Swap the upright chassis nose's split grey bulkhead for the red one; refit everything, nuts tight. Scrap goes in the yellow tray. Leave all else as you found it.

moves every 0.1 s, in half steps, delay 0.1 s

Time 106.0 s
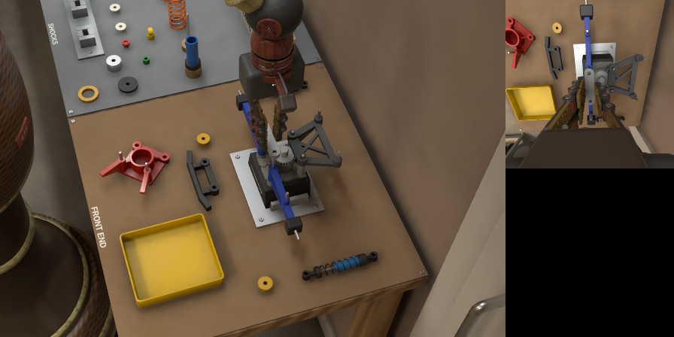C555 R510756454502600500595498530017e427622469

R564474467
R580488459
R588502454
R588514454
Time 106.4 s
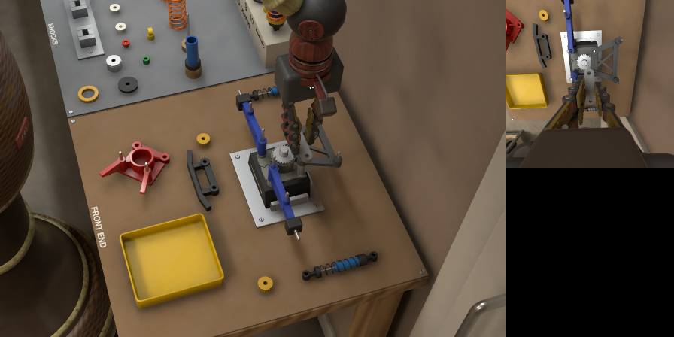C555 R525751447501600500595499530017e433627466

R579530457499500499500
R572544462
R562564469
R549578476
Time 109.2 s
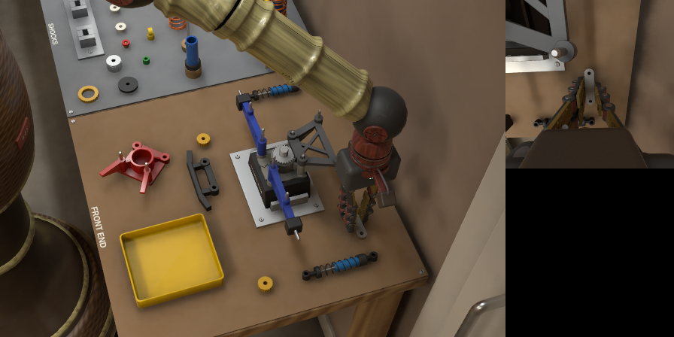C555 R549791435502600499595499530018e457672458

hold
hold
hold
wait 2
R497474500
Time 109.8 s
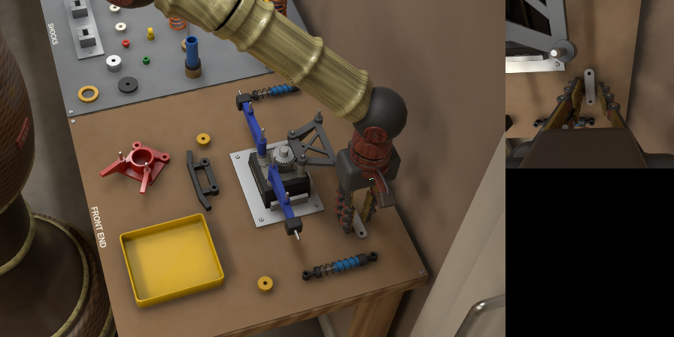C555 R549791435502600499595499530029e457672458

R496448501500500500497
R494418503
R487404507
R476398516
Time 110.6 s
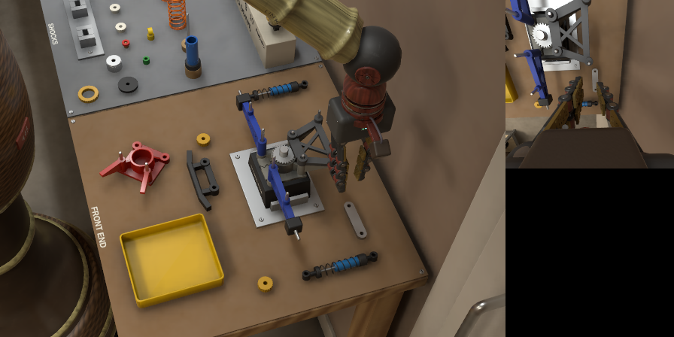C555 R541763441502600499595498530026e447646462

R424460560
R421472562499500501500
R420480564
R418490562
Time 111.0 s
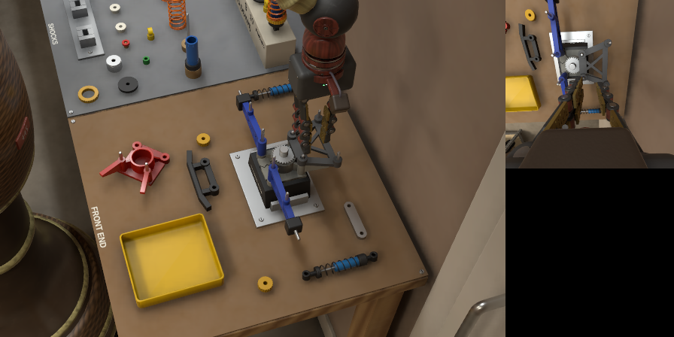C555 R526754454503600498595498530026e436629469

R420498561
R428508555
R441514545
R459518530
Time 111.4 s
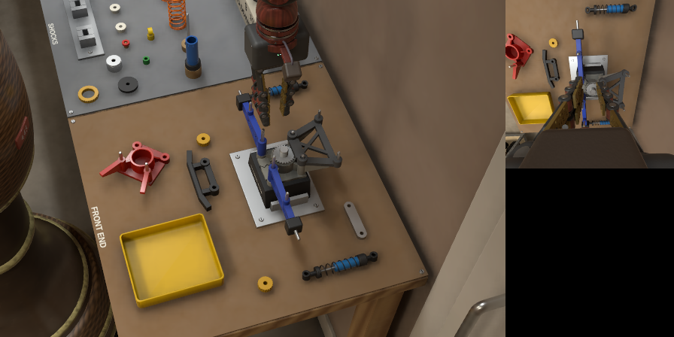C555 R510754467503600497595498530026e426620476

R476518516500500500500
R489510506
hold
hold
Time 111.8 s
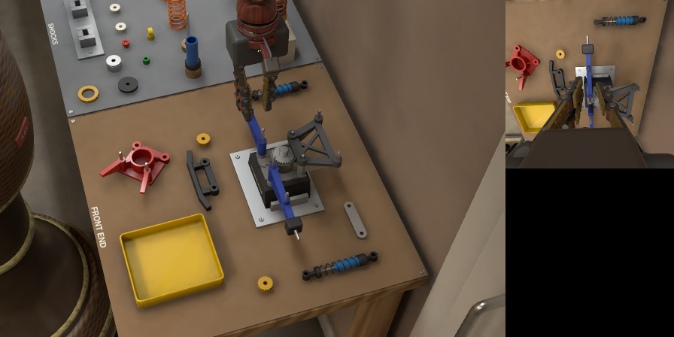C555 R504758472503600497595498530026e424619478

hold
R497518497501500501500
R496540496
R496554496501500501500
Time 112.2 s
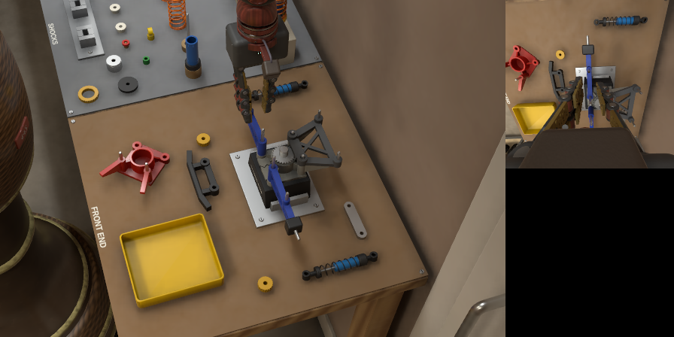C555 R504761472502600498595499530026e425620478

R499552496
R497546497
R496536499500500500481
R496518499
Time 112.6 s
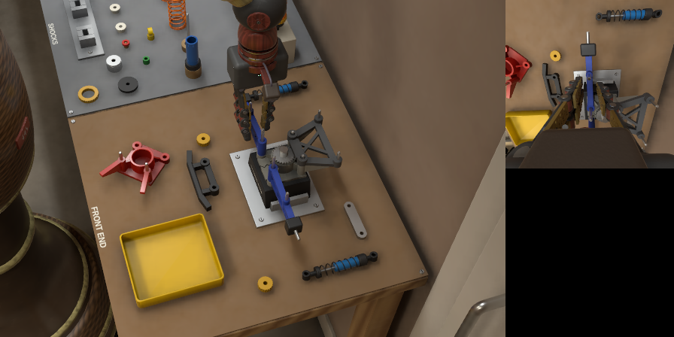C555 R504772471501600498595500530026e430626477

R497506497
R499498499
hold
hold
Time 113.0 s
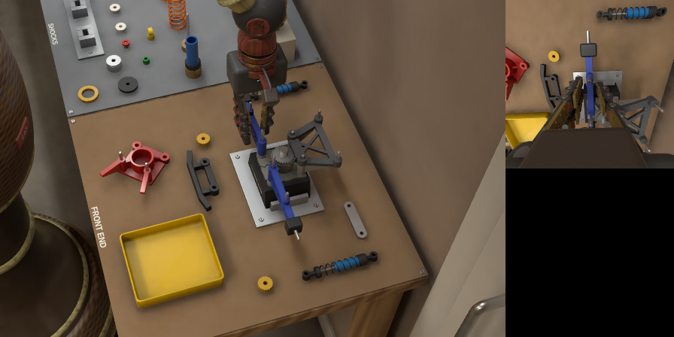C555 R504774471501600498595500530026e432628477

hold
hold
hold
hold
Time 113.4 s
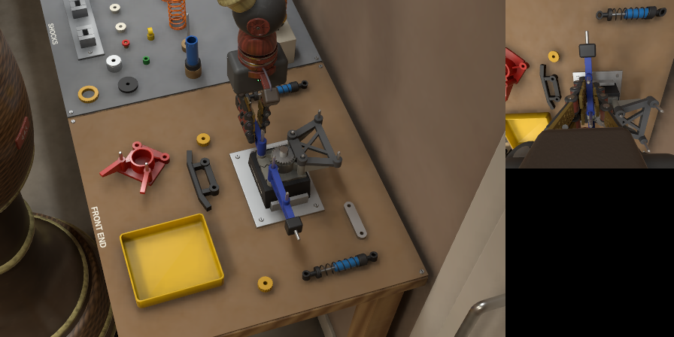C555 R504774471501600498595500530011e432628477

R497476497
R497456497
R497444497
R497442497500500500492
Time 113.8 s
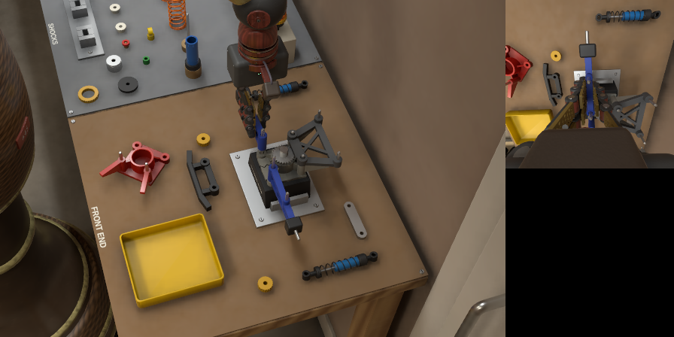C555 R504769471501600498595500530010e430626477

R497442497
R497442497500502500500
R499438499
R499438501500504500500
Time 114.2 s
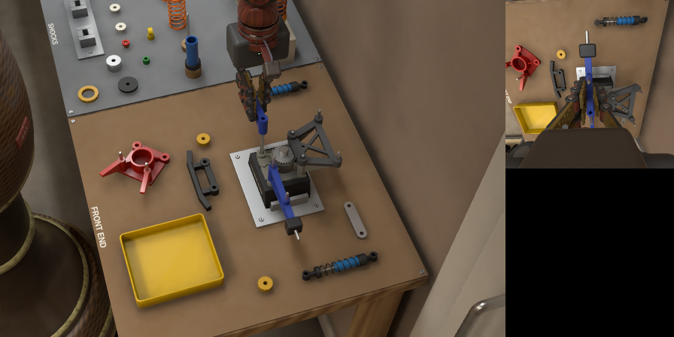C555 R504757471501600498596500529010e425619478

R503458517500516500500
R506488537500532500500
R511520548499554501500
R513538547500570500500
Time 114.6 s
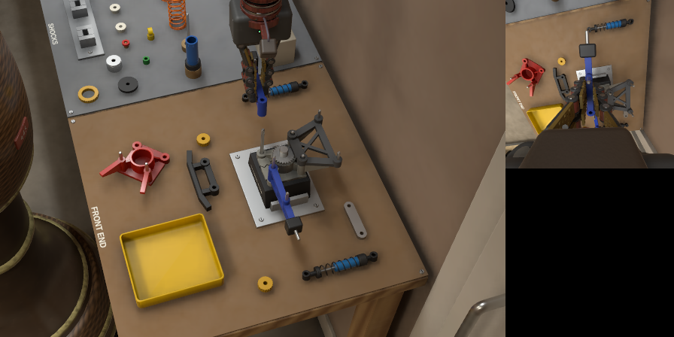C555 R505751476501600497599499513010e422616480

R507548538500576500500
R503546528499578499500
R500548523499578499500
R500550517499578499500
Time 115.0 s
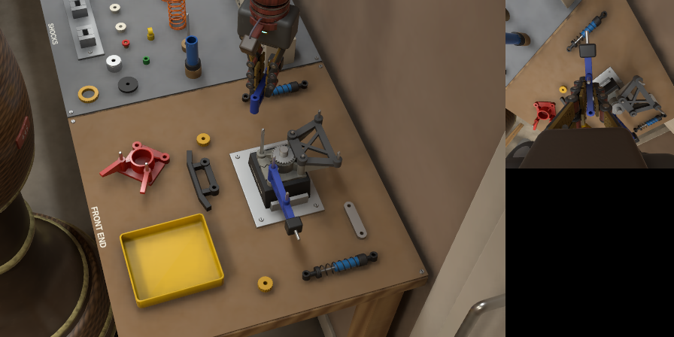C555 R507762485498600497590500457010e428622484

R501552516500578500500
R501558513500578500500
R500562508500570500500
R499558504500558500500
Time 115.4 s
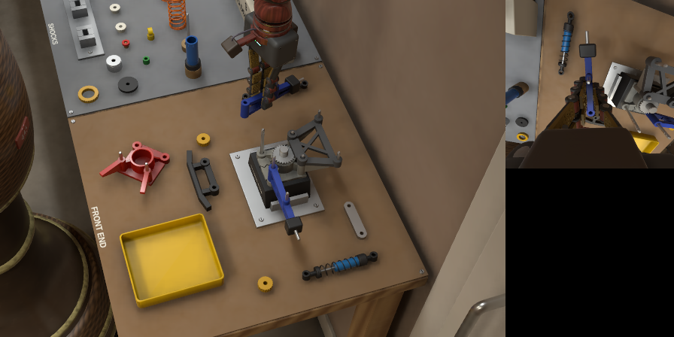C555 R508775488496600498553500415010e435631486

R496544501501540499500
R497526500500522497500
R497508497
Re517508500
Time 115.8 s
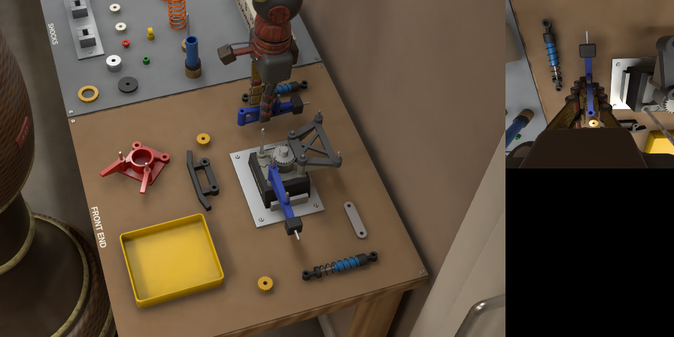C555 R508784489496600499530500405010e439637486

R499496499
hold
hold
hold
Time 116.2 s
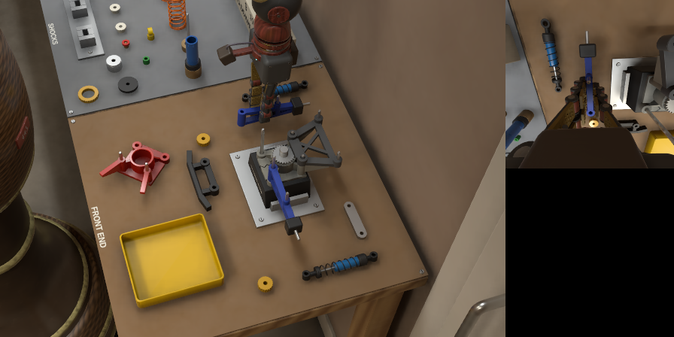C555 R508784489496600499530500405010e440637486

R496498499
R497502497
R499506499
R499508499501502501500
R497508500
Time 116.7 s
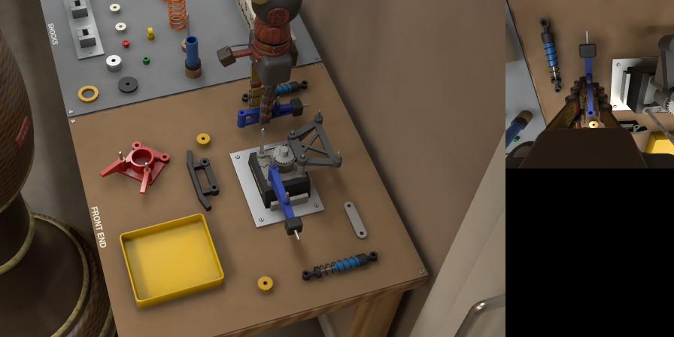C555 R508785489496600499530500405010e440638486

R499508499
R499508499
R497508497
R496506499
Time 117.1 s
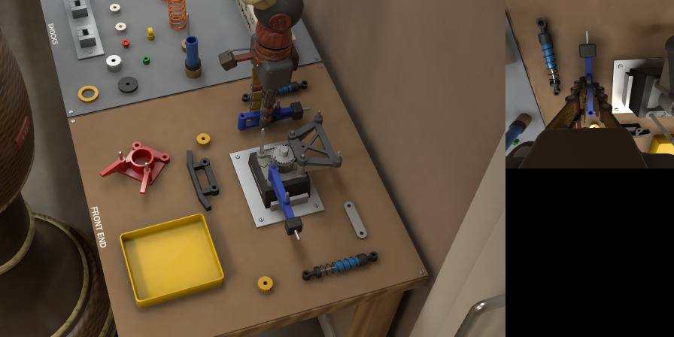C555 R508788489495600499529501404010e441640486

R497504500
R497504500
R497504497
R497502497
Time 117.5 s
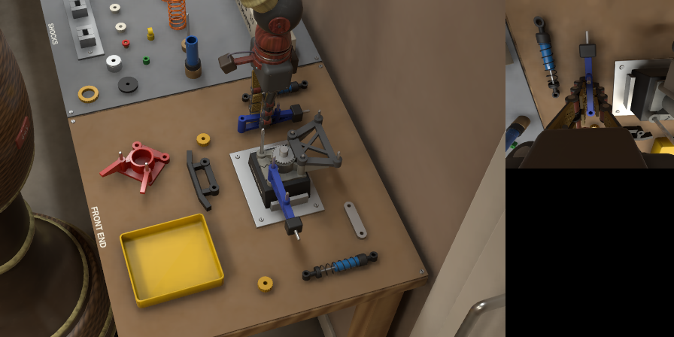C555 R508790489496600499529501404010e442641486

hold
hold
R497500500500500500516
R499498499
hold
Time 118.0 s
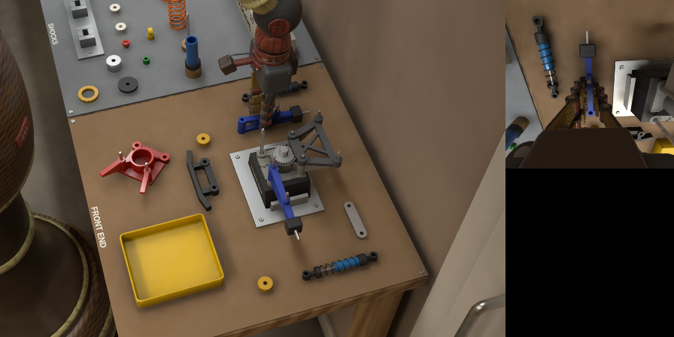C555 R508790489496600499529500404010e442642486

hold
hold
hold
hold
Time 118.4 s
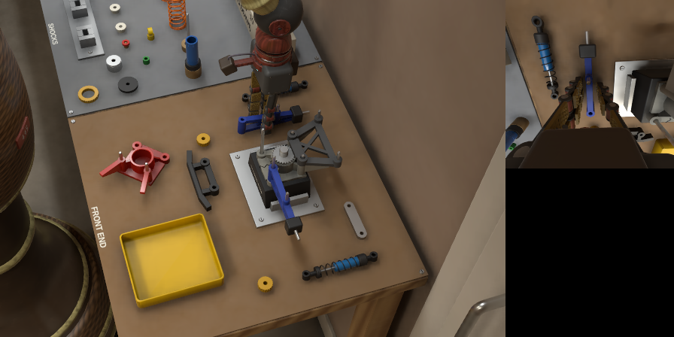C555 R509791489495600499529501404026e443642486

hold
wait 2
R499472499
R500446500
R503416500500502500500
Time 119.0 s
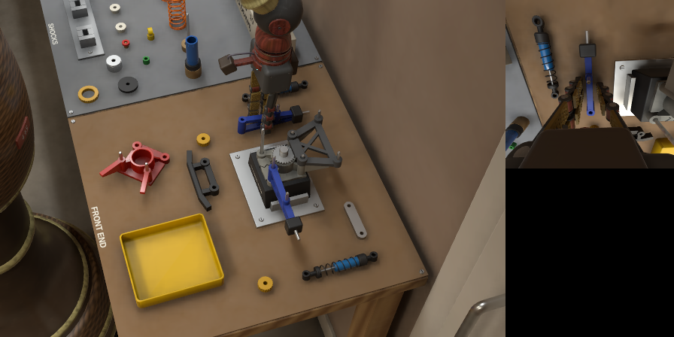C555 R508789489495600499529501404026e442641486

R501402496500508500500
R506396480500526500500
R504404459500548500500
R507424439500564500500
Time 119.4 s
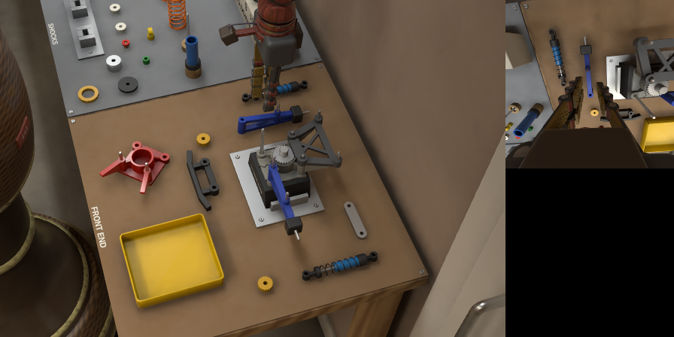C555 R509770487496600499521500402026e435629485

R510440425501572499500
R507458419500576500500
R505468418499576499500
R505478421499576499500
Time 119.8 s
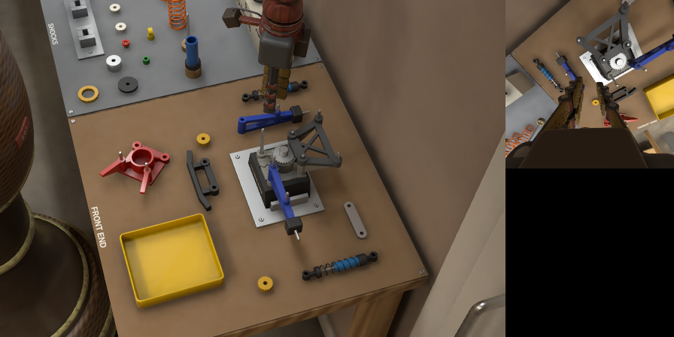C555 R511757473497600502470501405026e430623477

R505482418499576499500
R504490411497576500500
R505496407497572500500
R504506411497562500500
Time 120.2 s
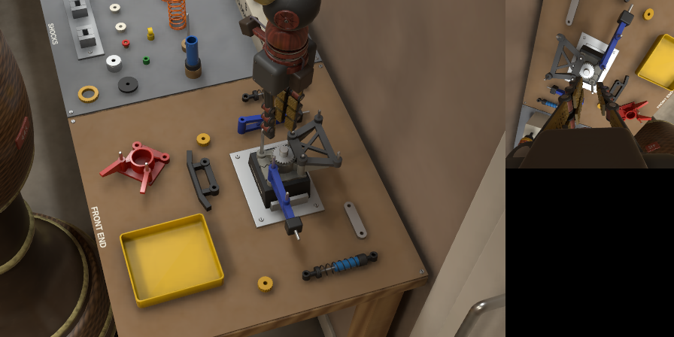C555 R513754455499600503424501436026e429623468

R504512422499548499500
R501516448499530499500
R498516470499516499500
R497510489497508500500
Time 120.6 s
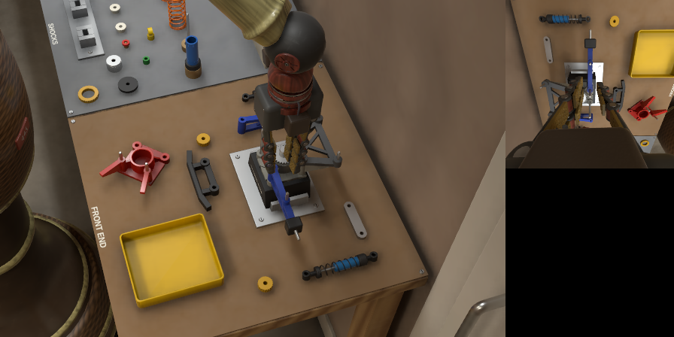C555 R514757439500600503406501467026e431627460

hold
hold
hold
hold
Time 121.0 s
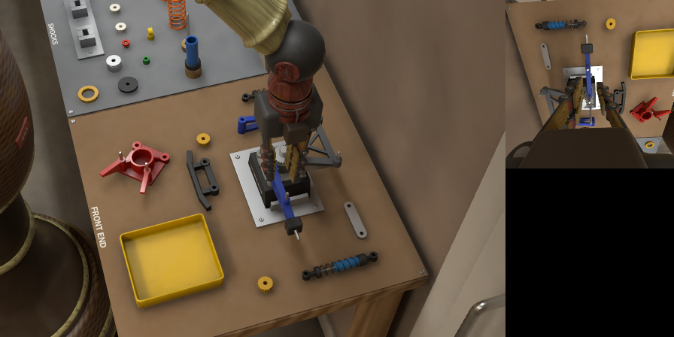C555 R514758437500600502404500471026e432628460

hold
R501514499501498499500
R503534497
R500550500
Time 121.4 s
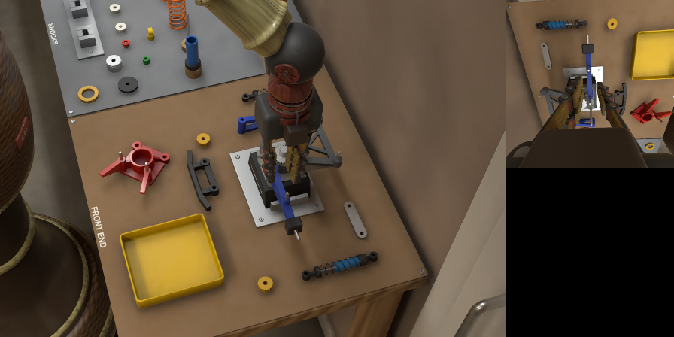C555 R515761437500600502405501470026e432628460

R499554501
R496550501
R496540501501500499481
R497520500
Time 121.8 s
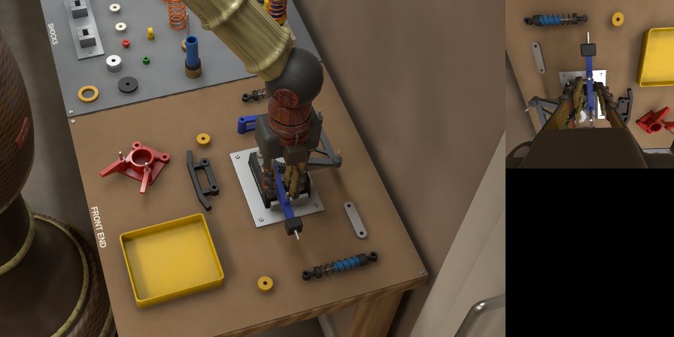C555 R515772437500600502405501470026e436635458

R497504500
hold
hold
hold
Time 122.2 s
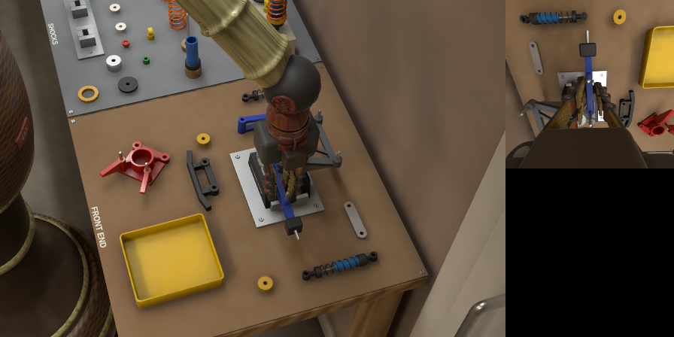C555 R515774437500600503405501470015e437637458

hold
hold
hold
R499478499500500500492
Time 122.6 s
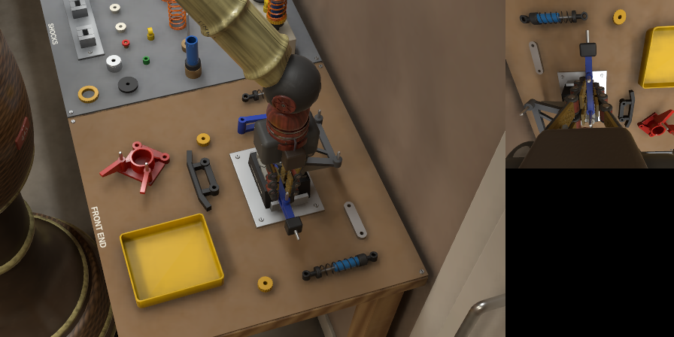C555 R515774437500600503405501470010e437637458

R497458500
R499444501
R497440500
R497442500500500500500
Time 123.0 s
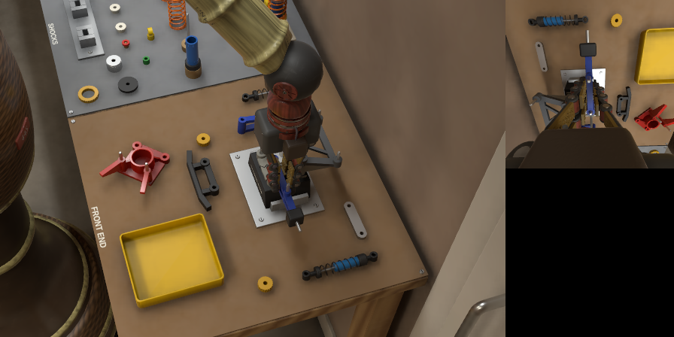C555 R515766437501600502405501470010e435633459

R497442500
R500440500
R500440497500498500500
R501462484500486500500
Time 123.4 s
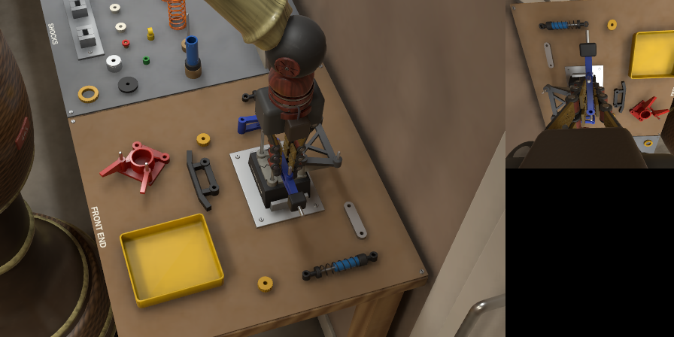C555 R515754437501600502405501470010e431626460

R500492469500470500500
R504522456501450501500
R506540455501432501500
R504548462500424500500
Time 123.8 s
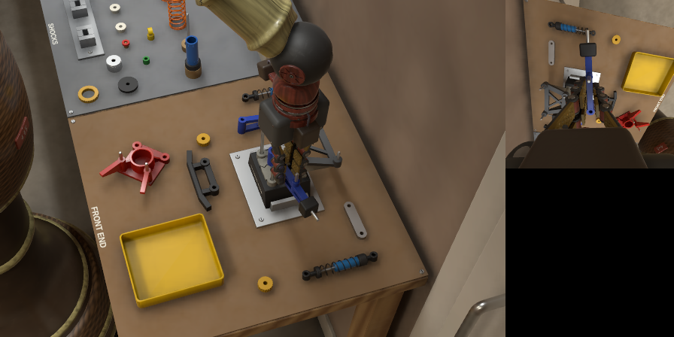C555 R516754430499600503417501444010e431627457

R503546469499422499500
R499544476499422499500
R499546479499422499500
R500550483500422500500
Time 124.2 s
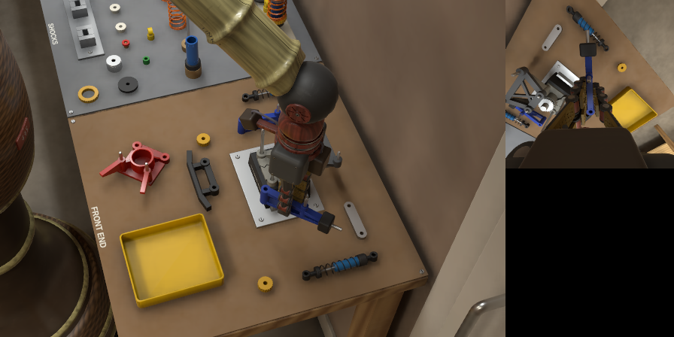C555 R517765424498600502461501408010e436635452

R500554486500422500500
R500558489500428500500
R499558493499438499500
R497546497499456499500
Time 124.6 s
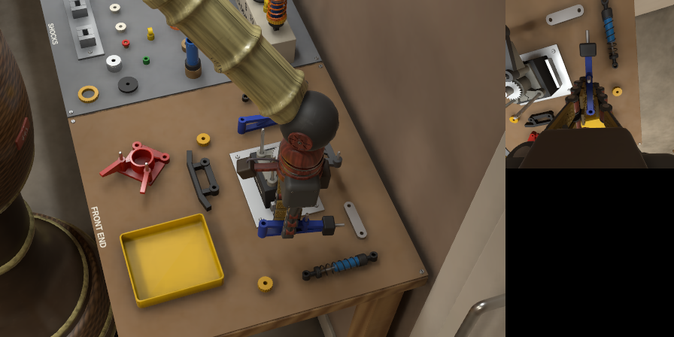C555 R517778420496600500514501401010e441644450

R497526500499476499500
R497508500
R497500500500498500500
hold
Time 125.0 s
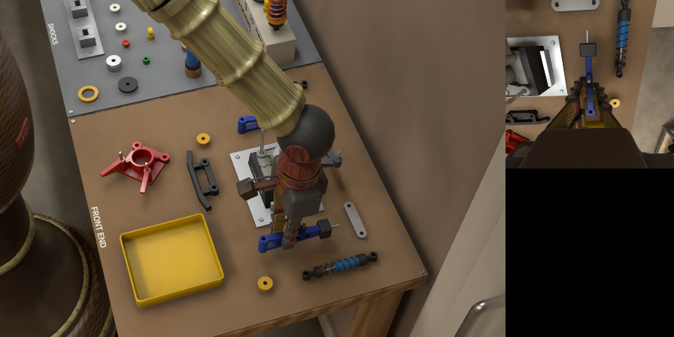C555 R517784420497600499530500405010e442648449

R499496501
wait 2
R497496503
hold
R497496503
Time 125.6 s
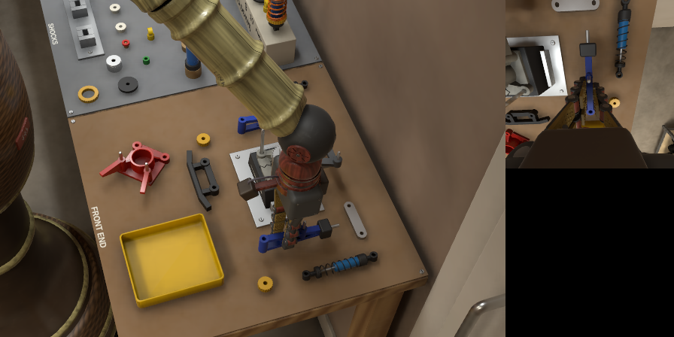C555 R517784420497600499530500405010e443648449

hold
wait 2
R499498501
R499502501
R499506501
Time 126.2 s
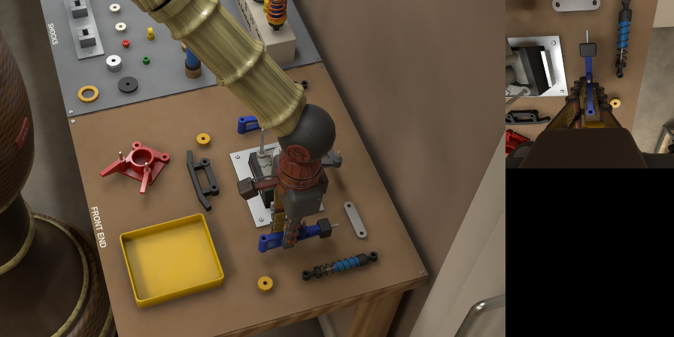C555 R518784420497600499530500405010e443648449

R497508500
R496510501
R496508501
R499508501
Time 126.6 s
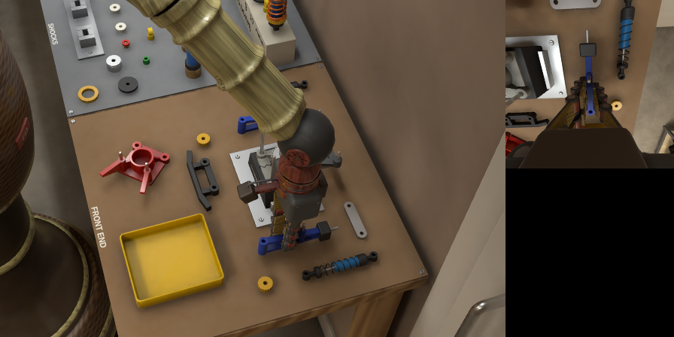C555 R517787420496600499530500405010e443650449

R500506500
R499506501
R499504501
R497504500
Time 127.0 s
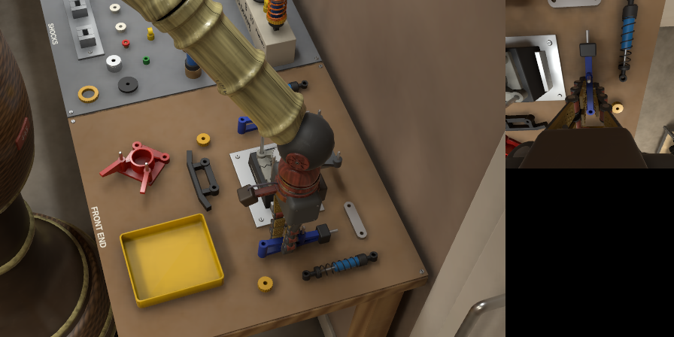C555 R517789420496600499530500405010e444652449

R497502500
hold
hold
R499498501500498500516
hold
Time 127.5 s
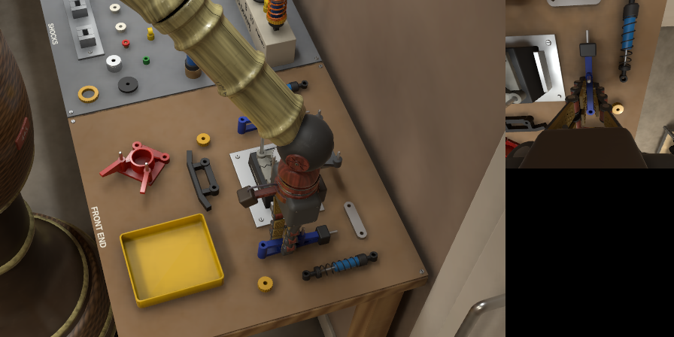C555 R517790420496600499530500405010e444652449

hold
hold
hold
hold
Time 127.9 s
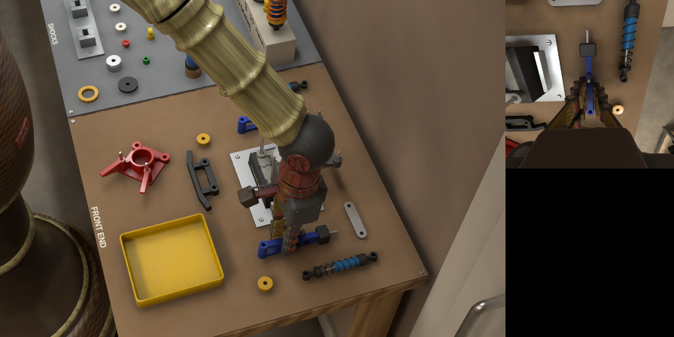C555 R518790420496600499531500405013e444653449

hold
hold
R499470501
R500442503500500500540
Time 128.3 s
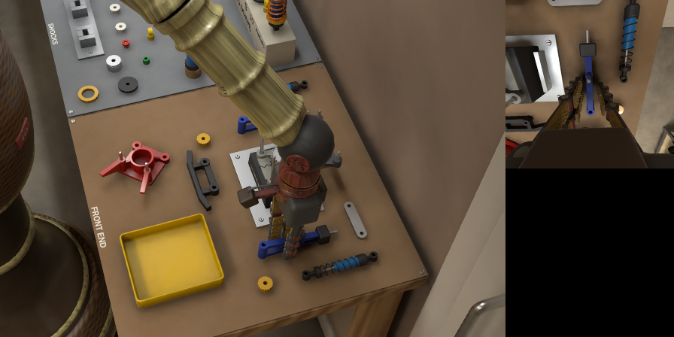C555 R518790420496600499531500405026e444652449

R503410503499500499540
R501398507500500500540
R506392523501502499540
R506400542501502499540
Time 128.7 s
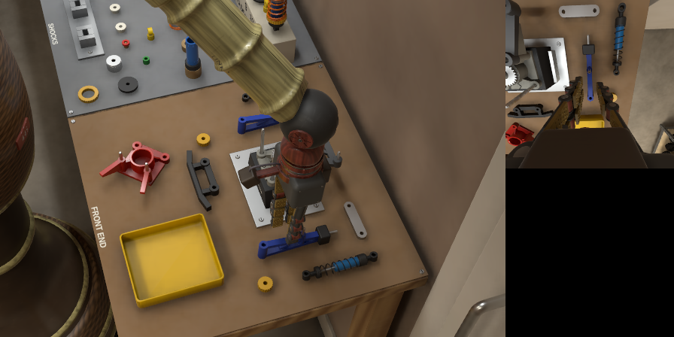C555 R518774421497600498531499405026e440642451

R509416565501500499540
R512434585501500499540
R510458600501500499540
R509474605501500496500
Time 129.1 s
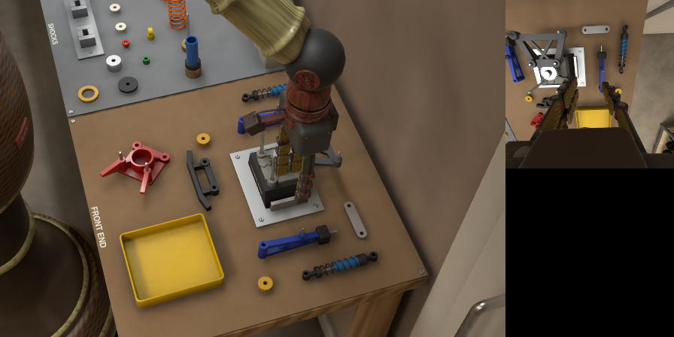C555 R520756434499600499530500405051e435631459

R506494596
R506506582
R502518555
R500520528
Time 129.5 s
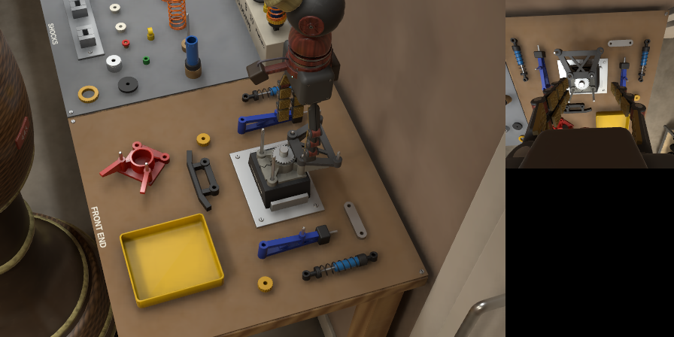C555 R522755455501600499530499405082e435628469

R497514508
hold
hold
R496494499501500499500
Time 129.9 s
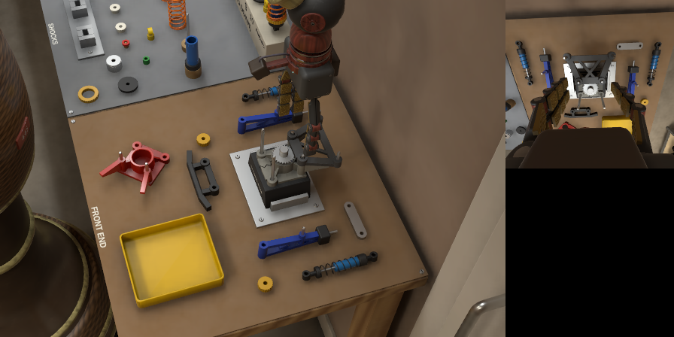C555 R523758459500600500530500405082e436629471

R497496500
R499500499
R499518499500502500500
R497536497
